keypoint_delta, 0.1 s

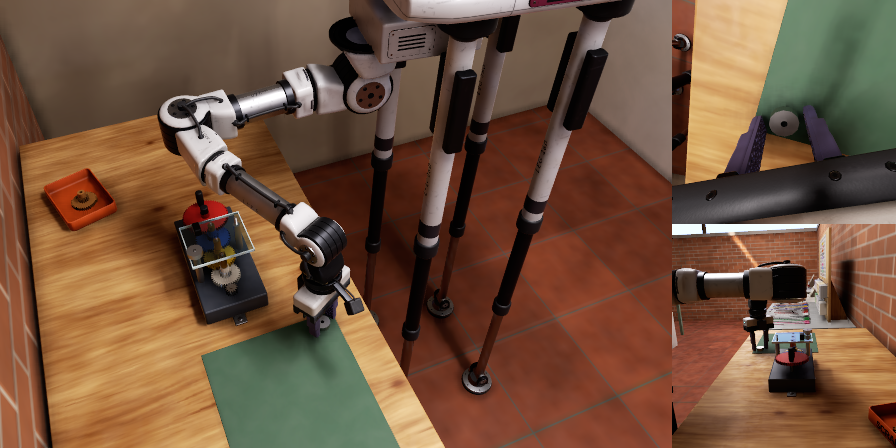R -17 980 675, 0 100 0, -58 0 -81, 41. Base. Camera 1850, 1 73 69, 100 -1 0

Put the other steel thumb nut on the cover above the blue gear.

R501501500476499468522500533 B500500500
